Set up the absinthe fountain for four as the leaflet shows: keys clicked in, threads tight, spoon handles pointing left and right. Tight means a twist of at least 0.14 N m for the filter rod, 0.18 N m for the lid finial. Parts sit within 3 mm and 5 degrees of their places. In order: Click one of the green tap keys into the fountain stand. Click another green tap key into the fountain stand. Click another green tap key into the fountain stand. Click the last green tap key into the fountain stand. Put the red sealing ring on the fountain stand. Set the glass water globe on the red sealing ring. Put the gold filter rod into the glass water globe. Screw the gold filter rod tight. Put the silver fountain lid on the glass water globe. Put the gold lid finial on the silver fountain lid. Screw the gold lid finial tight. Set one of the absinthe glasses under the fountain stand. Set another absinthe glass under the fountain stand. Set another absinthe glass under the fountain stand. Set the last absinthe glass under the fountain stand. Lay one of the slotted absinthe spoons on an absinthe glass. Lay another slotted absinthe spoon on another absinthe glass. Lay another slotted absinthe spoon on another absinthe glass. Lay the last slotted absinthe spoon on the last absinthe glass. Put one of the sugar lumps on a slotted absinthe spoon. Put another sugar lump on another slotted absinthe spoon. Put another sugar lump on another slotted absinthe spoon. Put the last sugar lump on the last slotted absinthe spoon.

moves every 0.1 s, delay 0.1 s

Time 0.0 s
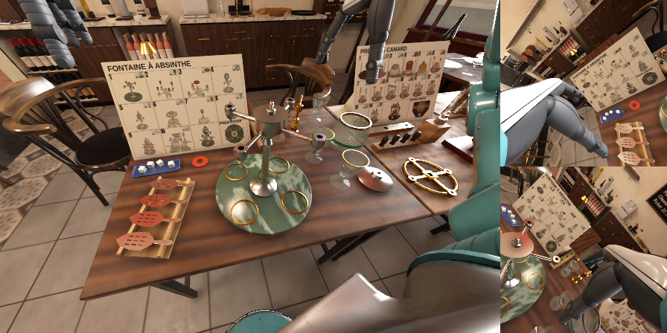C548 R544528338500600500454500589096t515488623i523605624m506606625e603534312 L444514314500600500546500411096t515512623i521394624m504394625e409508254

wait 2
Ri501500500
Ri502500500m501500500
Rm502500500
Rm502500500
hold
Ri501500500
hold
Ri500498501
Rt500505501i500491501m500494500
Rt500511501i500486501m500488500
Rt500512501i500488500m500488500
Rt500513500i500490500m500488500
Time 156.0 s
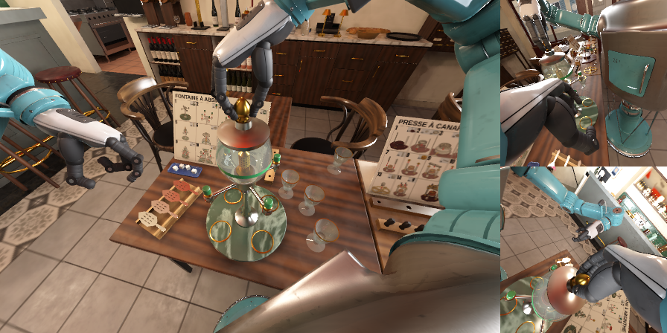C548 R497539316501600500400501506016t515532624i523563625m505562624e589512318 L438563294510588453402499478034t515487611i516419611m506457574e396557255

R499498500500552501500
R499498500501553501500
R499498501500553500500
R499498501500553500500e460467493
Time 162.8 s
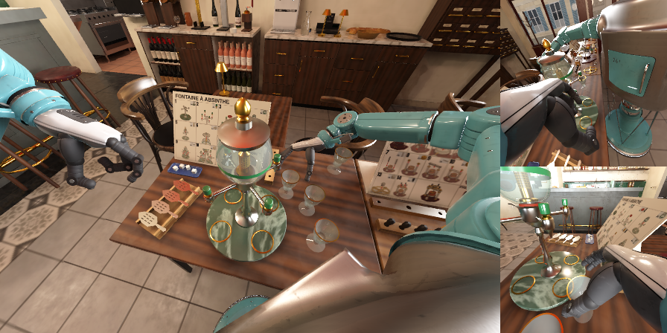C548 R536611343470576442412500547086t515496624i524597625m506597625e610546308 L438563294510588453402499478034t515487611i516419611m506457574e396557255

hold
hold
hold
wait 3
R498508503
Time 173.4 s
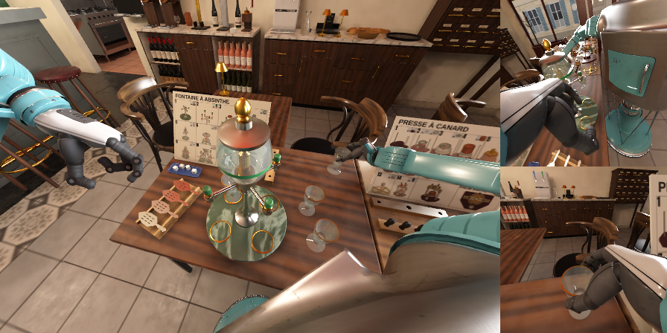C548 R596621375453577543568500574063t515508624i524587626m506586626e627552277 L438563294510588453402499478034t515487611i516419611m506457574e396557255

Ri500496500m500495500
Ri500496500m500494500
Ri500495500m500494500
Ri500495500m500494500
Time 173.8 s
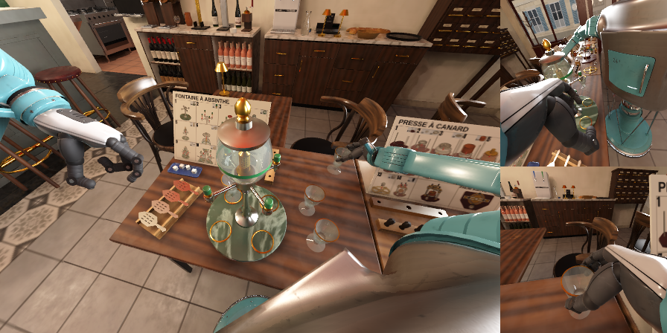C548 R596621375453577543568500574060t515507624i524583626m506580626e627552277 L438563294510588453402499478034t515487611i516419611m506457574e396557255

Ri500495500m500499500
Ri500495500
Rt500503500i500499500m500498499
Rt500508500i500498499m500495498
R500498500t500512500i499496499m500494498
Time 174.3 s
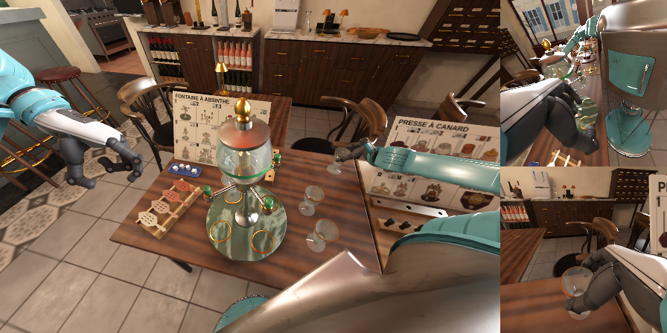C548 R596621375453577543568500574056t515506624i524577626m506576626e627552277 L438563294510588453402499478034t515487611i516419611m506457574e396557255

R499489500t501512500i499495499m500494499
R497479502500498500500t501512500i499494500m500494499e502487500
R487478509498492499500m500493499
R474483517497486499500i500494499
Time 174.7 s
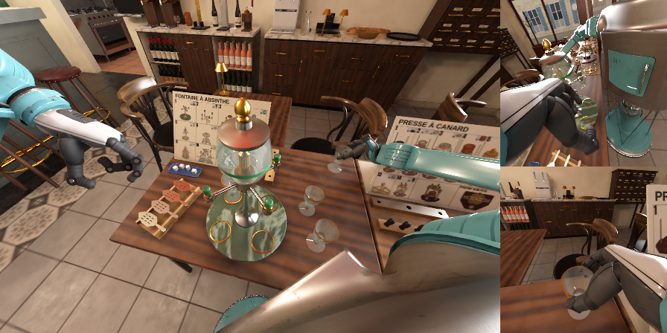C548 R595616375452577543567500574054t515508624i524577625m506576625e627549276 L438563294510588453402499479034t515487611i516419611m506457574e396557255

R464489523496482499500
R460492525495481499500
R457494524495481499500
R456496523496481499500
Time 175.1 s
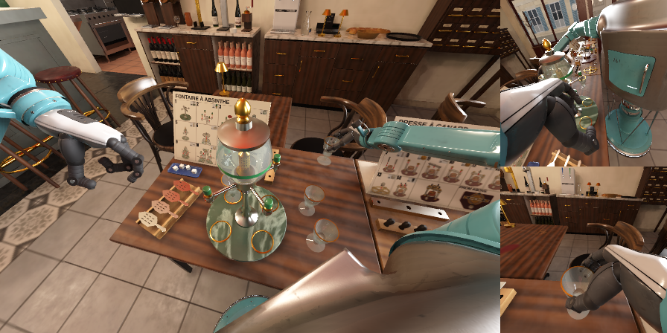C548 R581612383445580526547504588053t515507624i524577625m506575626e623543289 L438564294510588453402499479034t515487611i516419611m506457574e396557255

R455497522496481499500
R455496519496481499500
R453495515497480499500
R452496510497480499500
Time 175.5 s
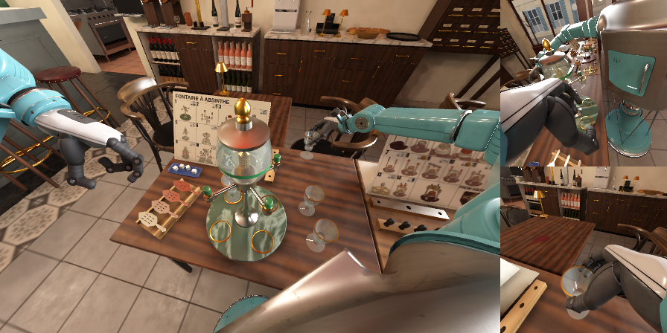C548 R562610392442581504521510597053t515507625i524577625m506575626e614544304 L438564294510588453402499479034t515487611i516419611m506457574e396557255

R452495501498480500500
R453494491499480501500
R457494477500481502500
R463496465501481503500
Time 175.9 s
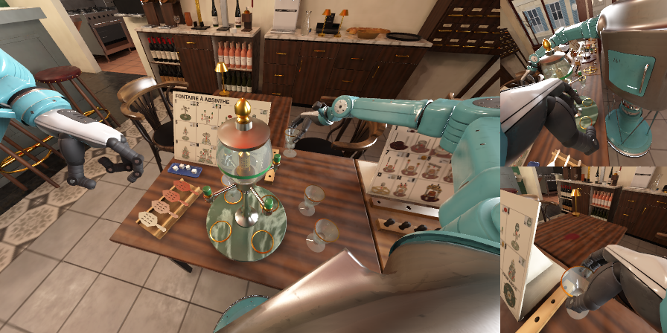C548 R541608392444581485492513599053t515507625i524577625m506575626e604545314 L438564294510588453402499479034t515487611i516419611m506457574e397557255

R471498455501482503500
R478499449501482504500e512497490
R483501447502482504500
R486503446502482504500
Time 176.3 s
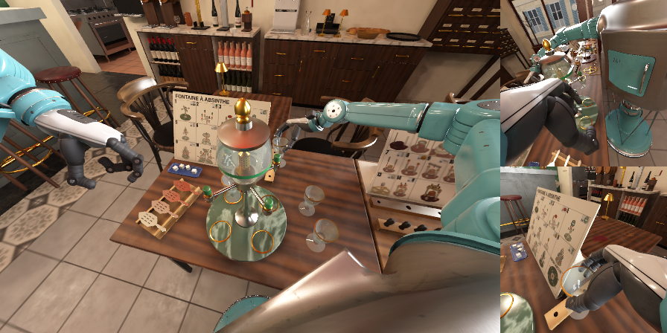C548 R528607373447580471465510593053t515507625i524577625m506575626e607545311 L438563294510588453402499478034t515487611i516419611m506457574e396557255

R488506445502482504500
R489508445502483505500
R489510446502483504500
R488511449501484504500
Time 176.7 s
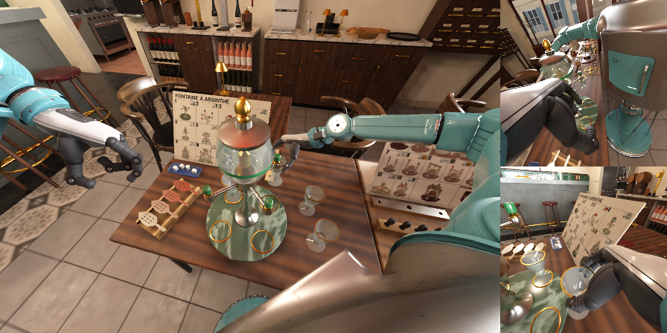C548 R523609350451578461442504581053t515507625i524577625m506575626e612545306 L438563294510588453402499478034t515487611i516419611m506457574e396557255

R488512460500487503500
R490511473500492501500
R494506487500496500500
R498502496
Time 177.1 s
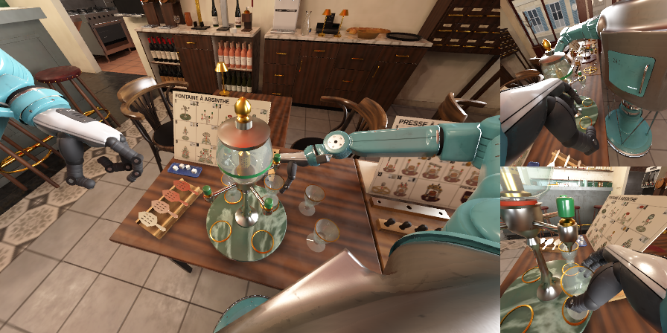C548 R518614332456577454428500569053t515507625i524577625m506575626e613547305 L438563294510588453402499478034t515487611i516419611m506457574e396557255

R500500500
R500500500499500500500
Rt502512499
hold
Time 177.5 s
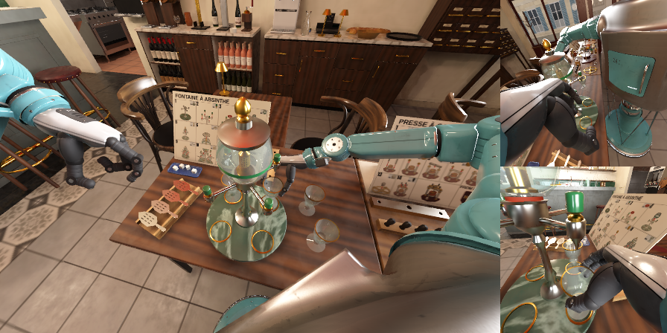C548 R518615331457577453427501568053t515507625i524577625m506575626e613547305 L438563294510588453402499478034t515487611i516419611m506457574e396557255

hold
hold
hold
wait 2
R500501500503500499500
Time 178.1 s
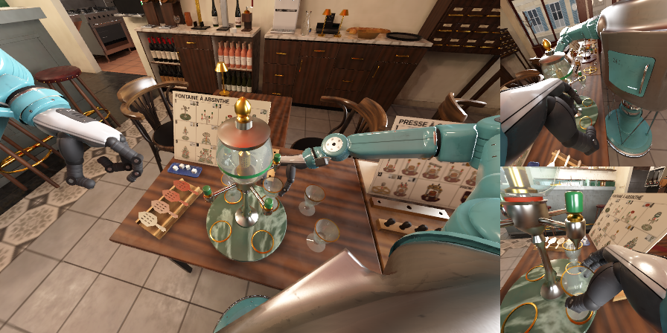C548 R518615331457576452427501568053t516508624i524577625m506575626e613547305 L438563294510588453402499478034t515487611i516419611m506457574e396557255

R499503500505500499500
R499505499
R499507499501500499500
R500506500
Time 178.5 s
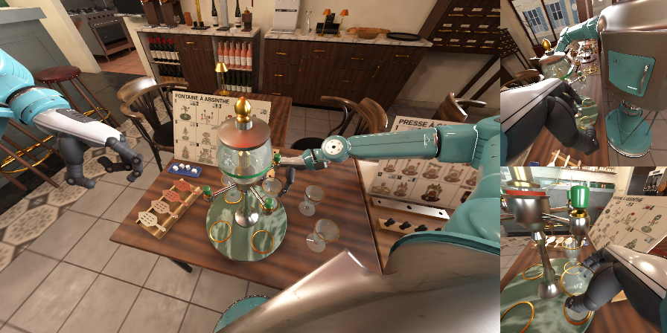C548 R518616331457579456427498568053t516508624i524577625m506575626e613548305 L438563294510588453402499478034t515487611i516419611m506457574e396557255

R500502500501500500500
hold
R501501500500500500500t499511500i499495500
hold
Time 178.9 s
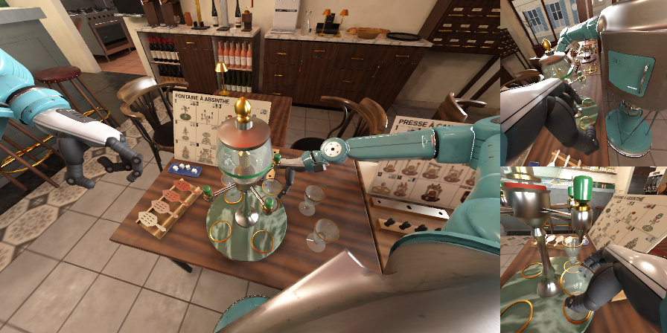C548 R517617331458580457427498568053t517508624i524577625m506575626e612548305 L438563294510588453402499478034t515487611i516419611m506457574e396557255

hold
R500500500
hold
hold
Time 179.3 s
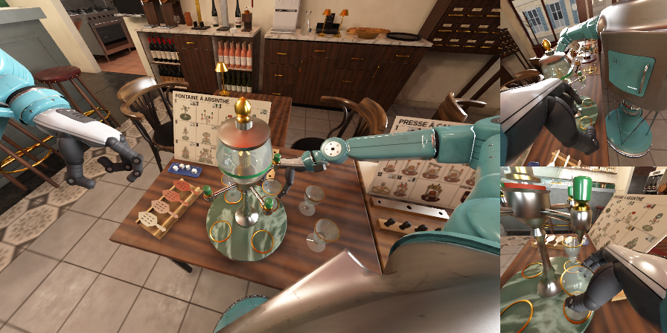C548 R518617331458579456427498568053t516508624i524577626m506575626e612548305 L438563294510588453402499478034t515487611i516419611m506457574e396557255

hold
R500500500
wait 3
Rt498511499m500494498
R500501500t499505500i500498500m500497499
R500501500499501500500t501500500i500501500m500501500
Rt500499500
Rt500498500i500502500m500502500
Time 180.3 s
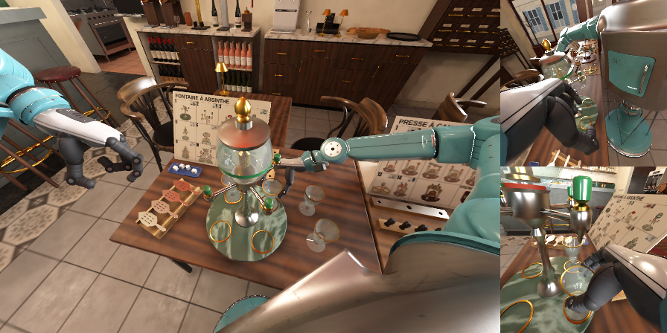C548 R518617331457579456427499569055t516507624i524577626m506576626e612548305 L438563294510588453402499478034t515487611i516419611m506457574e396557255

Rt500498500i500502500m500502500
Rt500497500i500503500m500503500
Rt500493500i500511500m500513500
R500499501t499493500i500513500m500514500
R504493504t499496500
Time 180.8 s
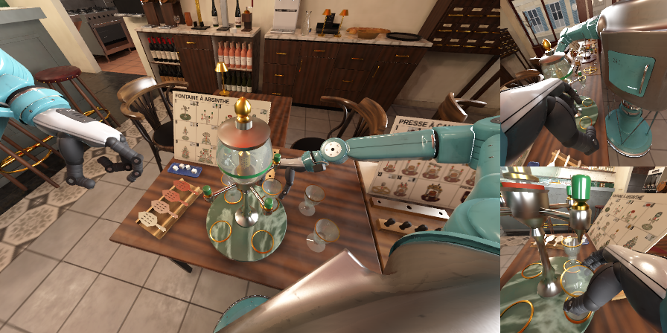C548 R518617331457579456427499569069t516501624i524586626m506585626e612548305 L438563294510588453402499478034t515487611i516419611m506457574e396557255

R508485508t499500500i500503499
R511479513501500500500t500497500i500506499m500507499
R510477518t500498501
R502482529500501500500t500498500m500504500
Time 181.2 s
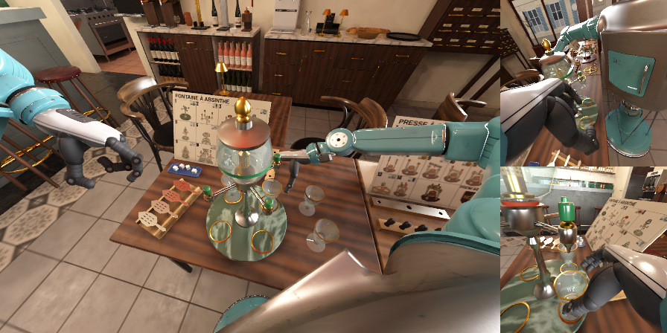C548 R521611335457580457427498569083t515497624i524595625m506595625e614546303 L438563294510588453402499478034t515487611i516419611m506457574e396557255

R493489538499503500500
R489494544498505500500
R490496545499508500500
R498492542500511500500
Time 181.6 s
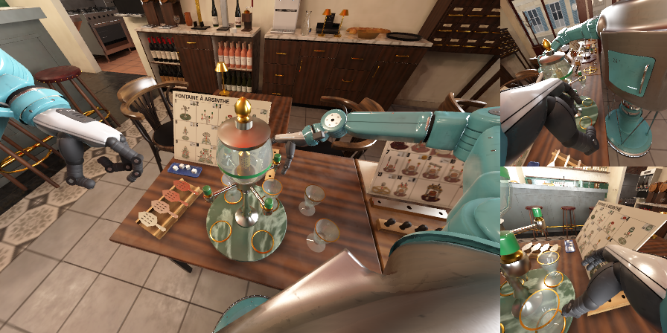C548 R519606349456579457430500572086t515496624i524597625m506597625e609547309 L438563294510588453402499479034t515487611i516419611m506457574e397557255

R506486538500514501500
R508486529500512501500
R505489519500509501500
R502494510
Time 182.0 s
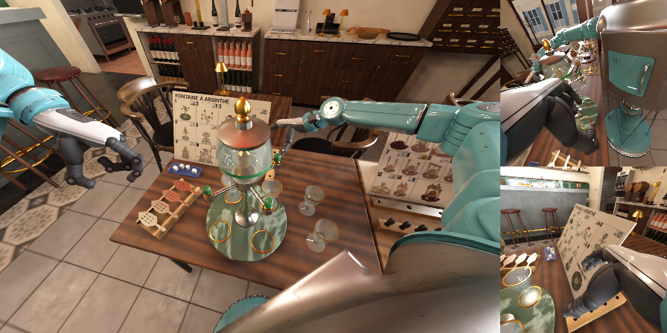C548 R520601366448578465444500583086t515496624i524597625m506597625e606547312 L438563294510588453402499479034t515487611i516419611m506457574e396557255

hold
hold
hold
B500502498
B501507492
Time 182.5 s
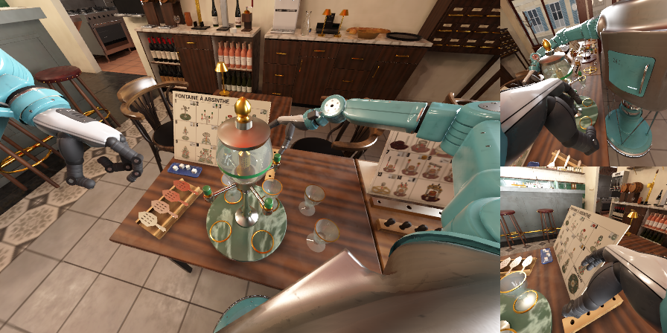C548 R520600368446578467447499585086t515496624i524597625m506597625e606546312 L438563294510588453402499478034t515487611i516419611m506457574e396557255

B503515483
B505523474
B506531465
B508538457
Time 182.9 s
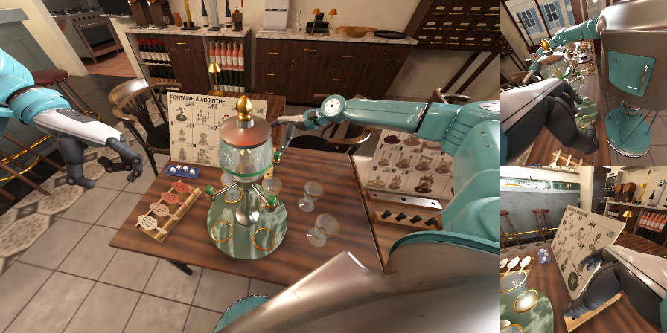C548 R520600368446578467447499585086t515496624i524597625m506597625e606546314 L438563294510588453402499479034t515487611i516419611m506457574e397557254

B510544450
B511549443
B513554437
B514558433
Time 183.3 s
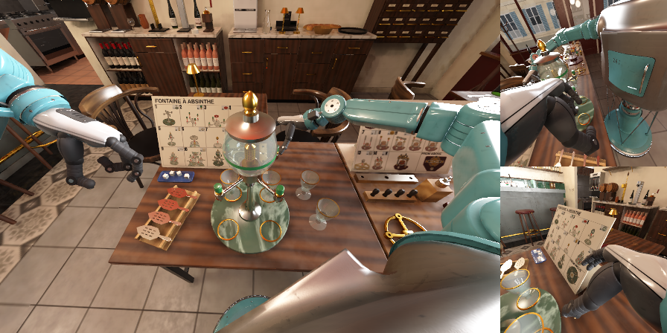C548 R520600368446578467447499585086t515496624i524597625m506597625e606546315 L438563294510588453402499479034t515487611i516419611m506457574e398557253

B515562429
B516565425
B516567423
B517567422
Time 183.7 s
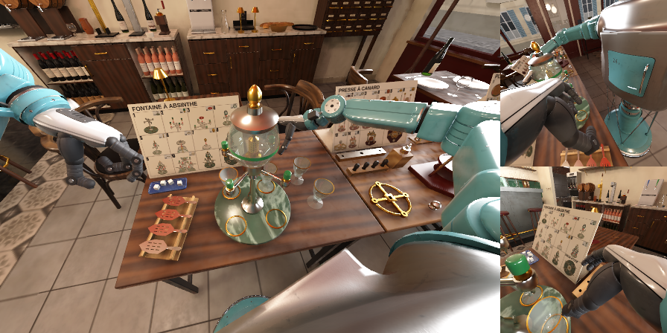C548 R520600368446578467447499585086t515496624i524597625m506597625e607547316 L438563294510588453402499479034t515487611i516419611m506457574e399557253

B517567422
B516566423
B516564426
B515562429
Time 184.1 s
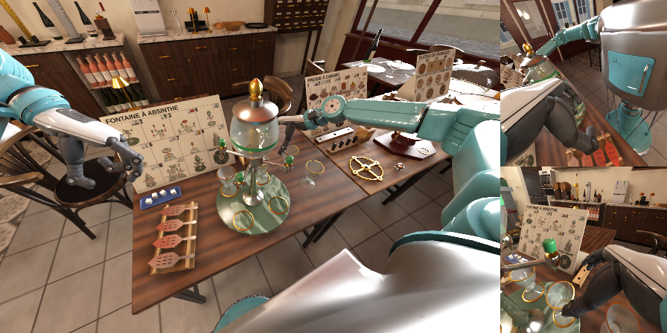C548 R520600368446578467447499585086t515496624i524597625m506597625e607547316 L438563294510588453402499479034t515487611i516419611m506457574e399557253

B514558433
B513554437
B511548443
B509543450
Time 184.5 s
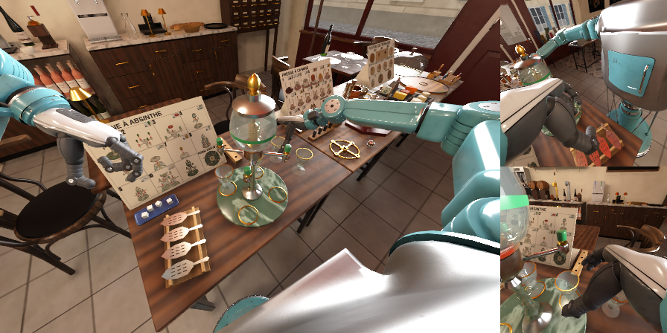C548 R520600368446578467447499585086t515496624i524597625m506597625e607547315 L438563294510588453402499479034t515487611i516419611m506457574e398557253

B508537458
B506530466
B504522475
B503514483
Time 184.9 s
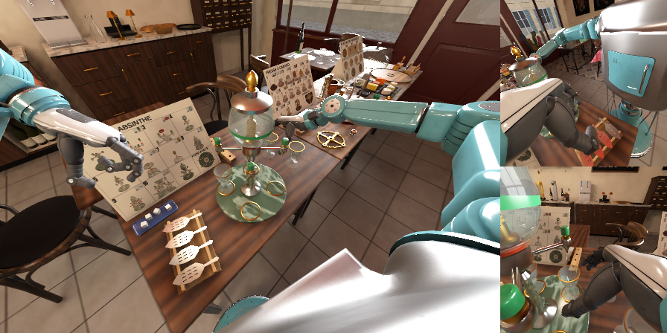C548 R520600368446578467447499585086t515496624i524597625m506597625e607546313 L438563294510588453402499479034t515487611i516419611m506457574e398557254

B501507492
hold
hold
hold
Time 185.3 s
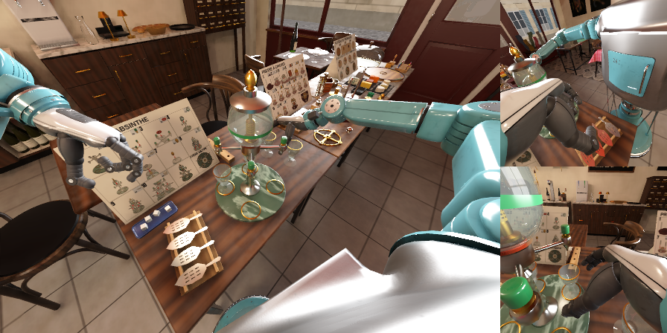C548 R520600368446578467447499585086t515496624i524597625m506597625e606547312 L438563294510588453402499479034t515487611i516419611m506457574e396557255

hold
hold
hold
R501502508500503500500
R501504518499506501500
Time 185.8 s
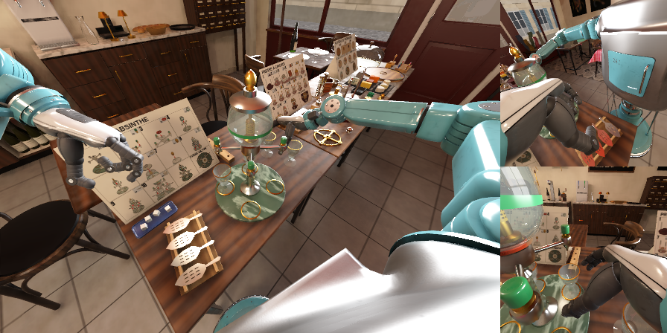C548 R520600368446578467447499585086t515496624i524597625m506597625e606547312 L438563294510588453402499479034t515487611i516419611m506457574e396557255

R501507529499508501500
R501510537500509501500
R500511542501508501500
R500511544501508500500
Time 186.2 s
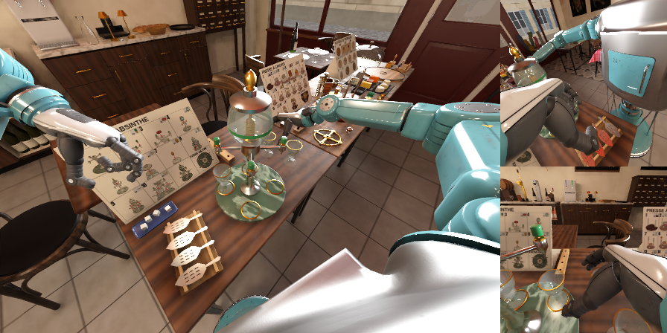C548 R520603382442577473457499590086t515496624i524597625m506597625e601549316 L438563294510588453402499479034t515487611i516419611m506457574e396557255

R501511542500509499500
R501511539500509499500
R501513528500507500500
R501513516500505500500
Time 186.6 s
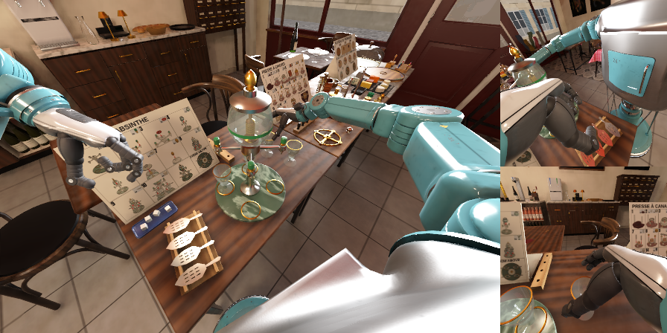C548 R520608399439576479468500595086t515496624i524598625m506597625e589554323 L438563294510588453402499479034t515487611i516419611m506457574e396557255

R501508507
R500503502
hold
hold
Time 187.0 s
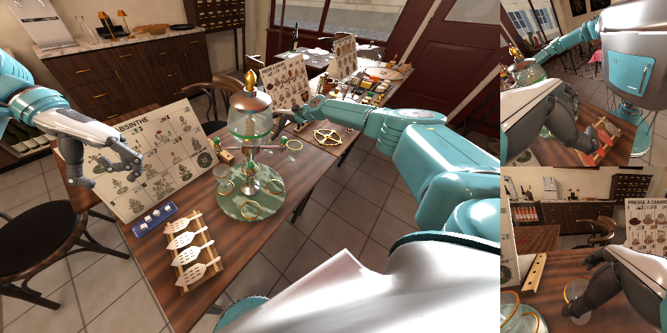C548 R520611402438576481471500596086t515496624i524598625m506597625e585557324 L438563294510588453402499479034t515487611i516419611m506457574e396557255

R501510500500501499500
R502519500t500504500i500495501m500498500e495506501
R501523500t500506500i500493501m500495500
R500521501t500506500
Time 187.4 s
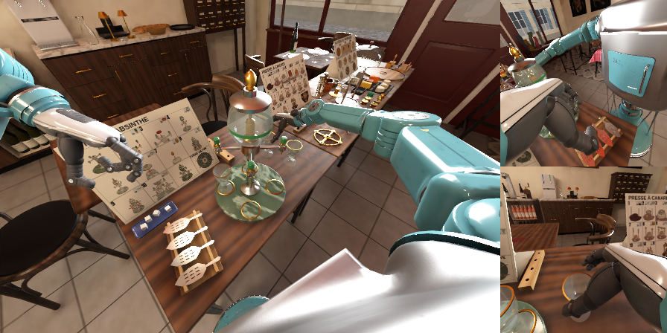C548 R521616402439577482471500596082t515498624i524595625m506596625e584558324 L438563294510588453402499478034t515487611i516419611m506457574e396557255

R500513500t500505500i500496500m500495500
Rt500505500i500497500m500495500
R500500500t500505500i500497500m500495500
Rt500505500i500496500m500495500
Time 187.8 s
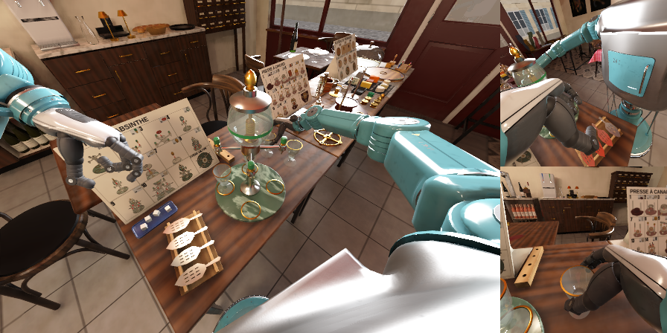C548 R521620402439577482471500596069t515505624i524589626m506590625e581561324 L438563294510588453402499479034t515487611i516419611m506457574e396557255

Rt500505500m500495500
Rt499500500i500497500m500495500
Rt500499500i500496500m500495500
Rm500495500
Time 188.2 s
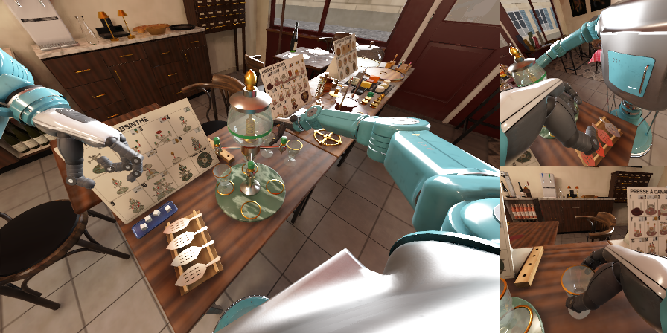C548 R521621402439577482471500596062t515508624i524585626m506584626e581561324 L438563294510588453402499478034t515487611i516419611m506457574e396557255

Ri500496500m500495500
Ri500495500m500495500
Rm500495500
Ri500495500m500495500
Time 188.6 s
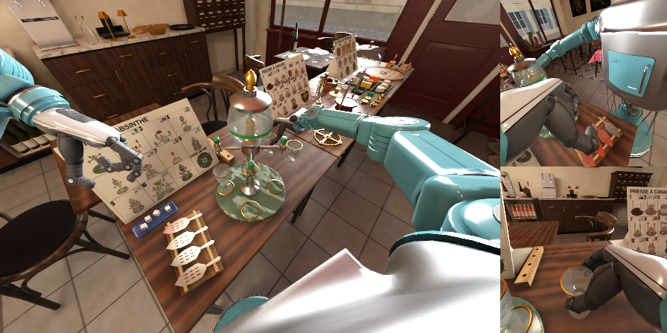C548 R521621402439577482472500596057t515507624i524580626m506578626e581561324 L438563294510588453402499478034t515487611i516419611m506457574e396557255

Ri500494500m500500499
Rt500501500i500498499
Rt500506500m500498499
Rt500511500i499497499m500495499
R500498500t500513500i499495500m500494499
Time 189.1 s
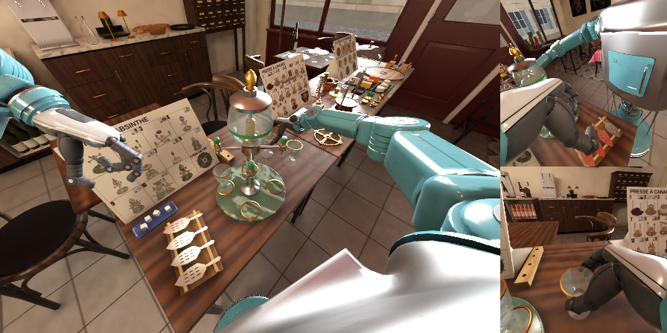C548 R521621402439577482472500596056t515506624i524577625m506577625e581561324 L438563294510588453402499478034t515487611i516419611m506457574e396557255

R500489500i499494500m500494499
R500478499500499500500
R500471494498494501500t501511500m500493499
R502471487496488502500
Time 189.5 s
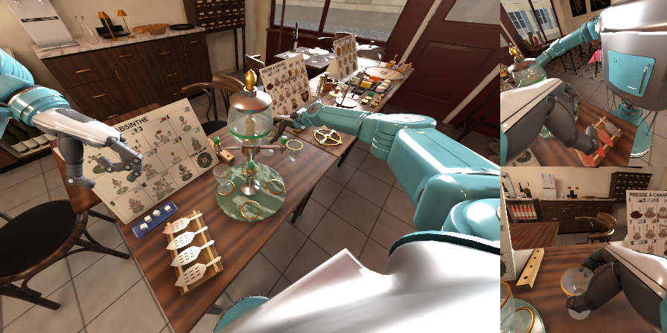C548 R521616402439577481471500596054t515508624i524577626m506576625e583559324 L438563294510588453402499478034t515487611i516419611m506457574e396557255

R503480480495484503500
R506491473494482503500
R509499464494481502500
R512502457495482501500e518497491
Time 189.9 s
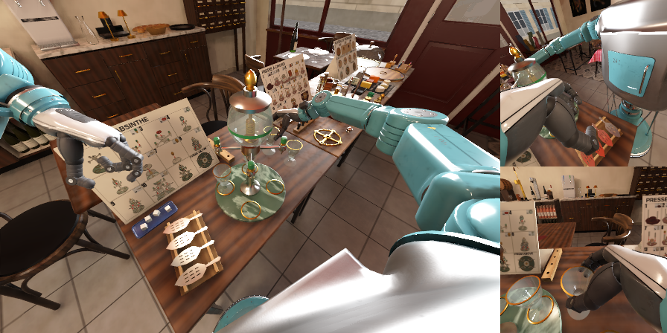C548 R522608393443573464451505587053t515508624i524577626m506575625e585556324 L438563294510588453402499478034t515487611i516419611m506457574e396557255

R515504451496485501500e529495485
R517503448497489500500e537492479
R518503446498492500500e540490474
R517502446499494500500
